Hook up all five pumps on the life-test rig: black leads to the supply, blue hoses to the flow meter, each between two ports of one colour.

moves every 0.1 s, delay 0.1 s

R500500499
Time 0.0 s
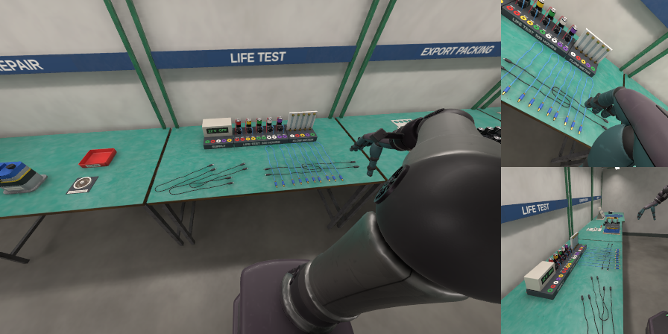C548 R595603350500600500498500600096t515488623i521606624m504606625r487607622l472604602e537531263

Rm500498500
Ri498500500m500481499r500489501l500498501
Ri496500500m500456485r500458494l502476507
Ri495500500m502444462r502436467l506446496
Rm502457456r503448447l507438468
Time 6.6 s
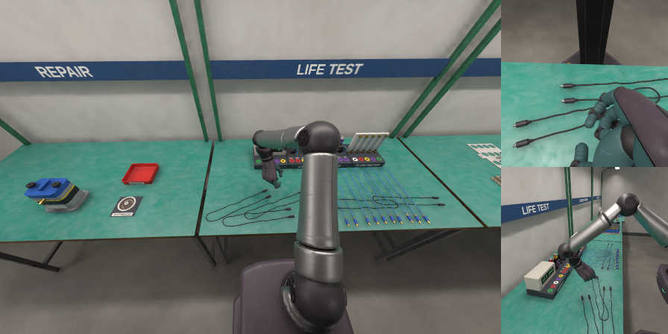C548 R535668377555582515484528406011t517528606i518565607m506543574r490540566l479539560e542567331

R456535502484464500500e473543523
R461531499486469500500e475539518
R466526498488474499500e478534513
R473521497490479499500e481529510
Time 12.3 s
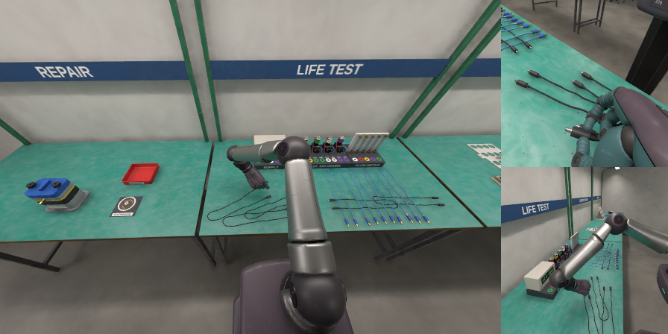C548 R519680381543588521544500410001t518536606i519558607m506545562r490543556l478542551e532587341

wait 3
R501500499
hold
hold
R502494502498507504500
R504489504497513508500
R506485505496518511500
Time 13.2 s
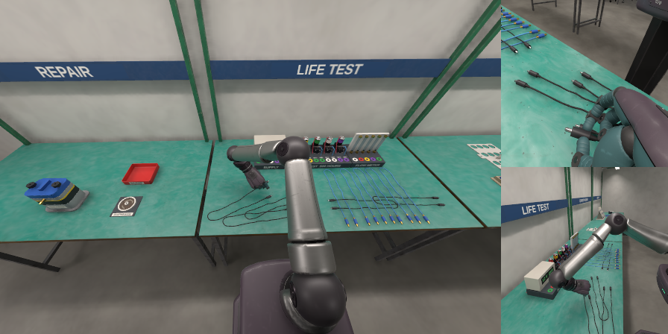C548 R519680381543588520543500410001t518536606i519558607m506545562r490543556l478542551e532587342

R507486505496519511500
R507487505497520511500
R507489504497521510500
R506489504498521510500
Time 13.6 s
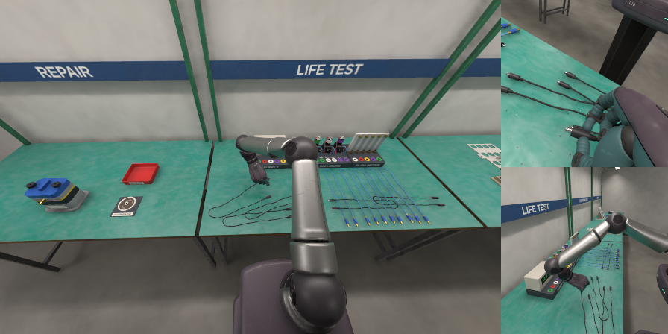C548 R521675383534594507521500402001t518536606i519558607m506545562r490543556l478542551e538588342

R507491504499521510500
R507491504500521509500
R507492504500522509500
R507493504501522509500
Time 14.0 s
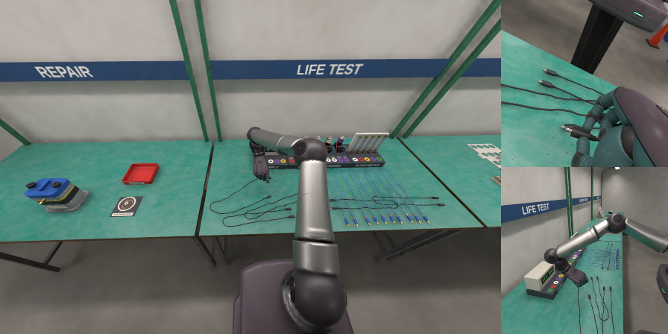C548 R522672384523597498496499400001t518536606i519558607m506545562r490543556l478542551e546589342

R508493504501522509500
R508494503502521509500
R508494503502521508500
R508494503503521508500
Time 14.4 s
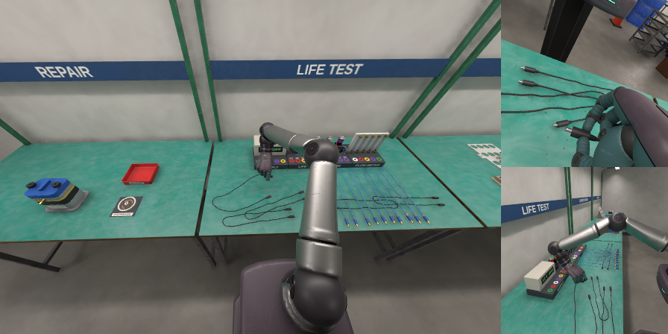C548 R524670386512599495470499405001t518536606i519558607m506545562r490543556l478542551e554589340

R508494504504522508500
R508495504504522508500
R509496504504522508500
R509496504505521508500e531495485
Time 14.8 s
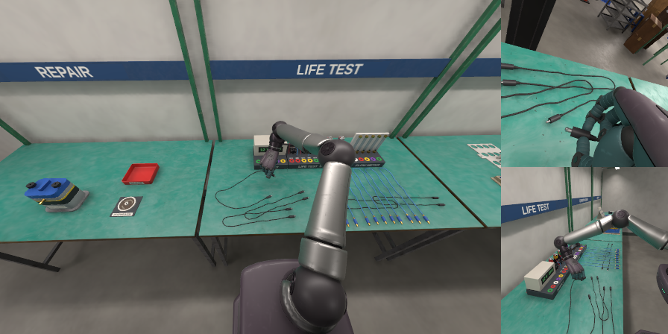C548 R526668387502600497446499416001t518536606i519558607m506545562r490543556l478542551e563586336

R509496504506521507500
R509496504506521507500
R509496505507521507500
R510497505508521507500
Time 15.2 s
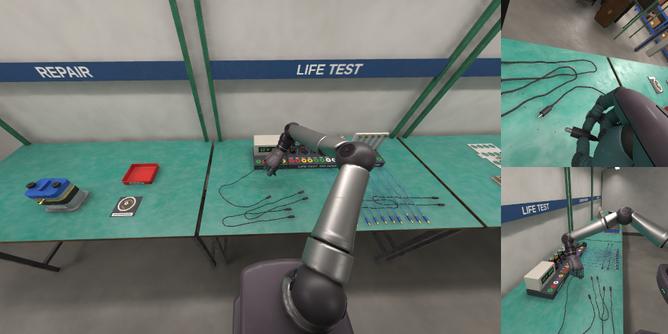C548 R529667389493600504426498432001t518536606i519558607m506545562r490543556l478542551e574584331

R510497505508521506500
R511497506509521506500
R511497507510520506500
R513498508512519506500
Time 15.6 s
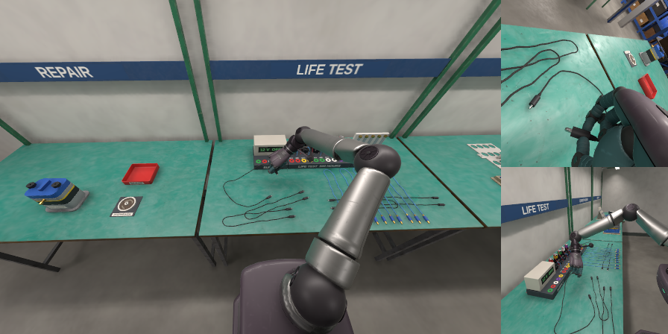C548 R532666392489598516412497453001t518536606i519558607m506545562r490543556l478542551e582580323

R513499508513518506500
R515500511515517506500
R516501513517515505500
R517503516519512505500
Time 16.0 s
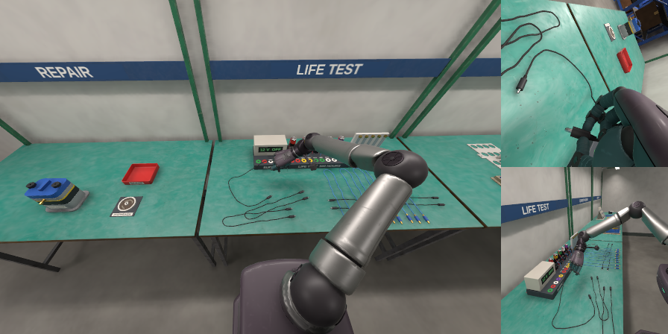C548 R536666396488593533404497473001t518536606i519558607m506545562r490543556l478542551e591578314

R518504519520509505500
R518506522522505506500
R518507524523501505500
R516509527523500505500t501506497i500494497
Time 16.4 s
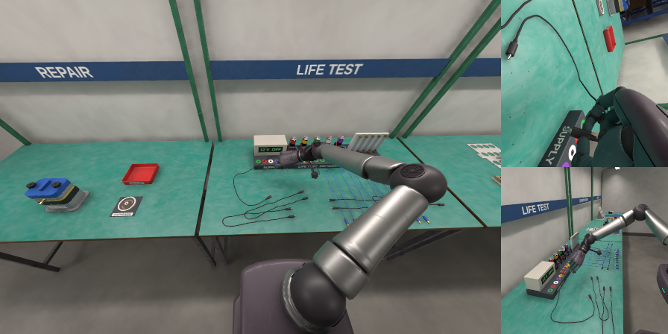C548 R543667404487582556401495484001t518536606i519558607m506545562r490543556l478542551e600584308

R514510529523501505500i500495497
R512511531522503505500
R510511532522506504500i501495498
R507511532520510503500i501494497e510563496
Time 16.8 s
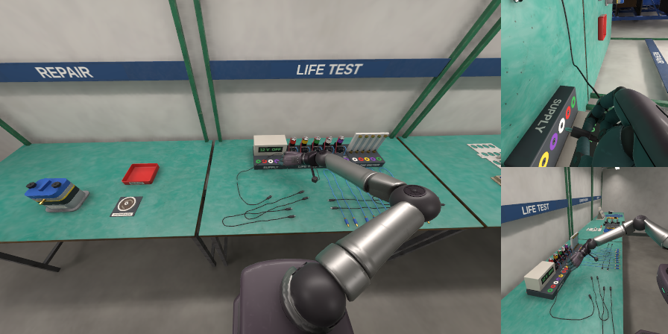C548 R548670415484563576401494484001t518536606i518558607m506545562r490543556l478542551e608603305

R504511531518513502500e504565496
R502509529513511501500t501508496i501493496e498556500
R501507526508507501500t501509496i501492496e492540508
R500505517t501508496i501493496e492523509
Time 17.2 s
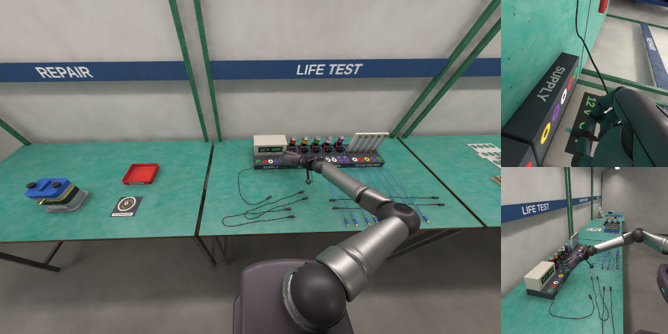C548 R550673427493545589400494495001t518536606i518558607m506545562r490543556l478542551e610624304

Rt501505498i501495498
R499500501
R499499499500501500500t500506498
Rt500506497
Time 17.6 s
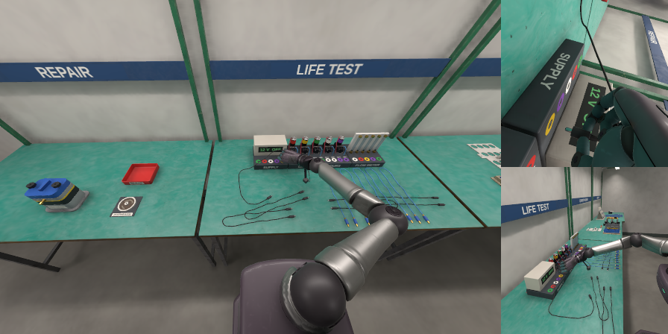C548 R551675431495542590400493497001t519536606i518558607m506545562r490543556l478542551e609630306

hold
hold
R500499499
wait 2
R499498499
hold
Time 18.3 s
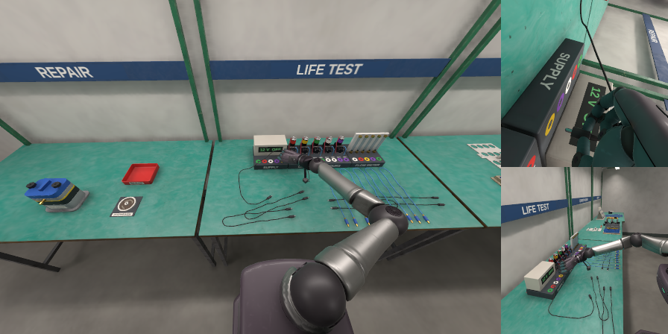C548 R551675431496542590400493498001t518536606i519558607m506545562r490543556l478542551e609630306

hold
hold
R499506501499500500500
R498513502498500500500
